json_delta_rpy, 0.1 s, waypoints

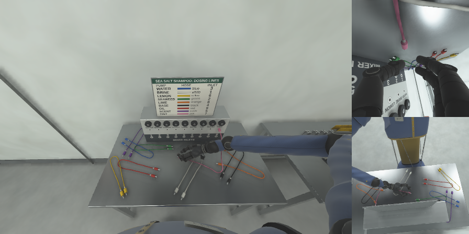R 601 -55 928, 16 78 -60, -89 38 26, 25, tips 0 -25 177, 15 23 178, -15 23 178. Base. Camera 139 -9 1748, 73 -1 -68, -1 -100 0

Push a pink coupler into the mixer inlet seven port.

{"arm": {"position": {"x": 3.5, "y": -0.6, "z": -34.2}, "rotation": {"roll": 0.0, "pitch": 0.0, "yaw": -0.1}, "thumb": {"thumb_x": 0.0, "thumb_y": 0.4, "thumb_z": -0.8}, "index": {"index_x": 0.0, "index_y": -0.1, "index_z": -0.2}, "middle": {"middle_x": 0.0, "middle_y": -0.1, "middle_z": -0.2}}, "base": {"forward": -0.5, "left": 0.0, "turn_left": 0.0}}
